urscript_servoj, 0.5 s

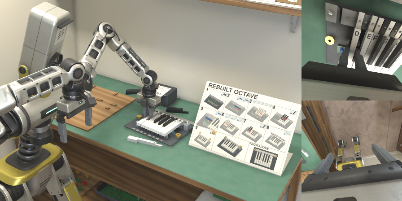R joints 139 35 -99 106 -46 98 -109, 322 -112 341, 0 0 -100, 0 -100 0, 110. L joints 25 124 -66 114 110 -48 74, 203 534 45, -1 0 -100, 99 -11 -1, 18. Torso joints 410. Base. Camera 1098 -967 1033, -45 77 -46, 86 52 2
servoj([2.4319, 0.6113, -1.7249, 1.8576, -0.8000, 1.7102, -1.8946]) # right
rq_move(0) # right
servoj([0.4445, 2.1593, -1.1555, 1.9933, 1.9117, -0.8378, 1.2929]) # left
rq_move(214) # left
set_torso([0.410])
set_base([0.000, 0.000, 0.0000])

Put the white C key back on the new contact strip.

servoj([0.4782, 2.2162, -1.1031, 2.0373, 1.9402, -0.9023, 1.2270]) # left
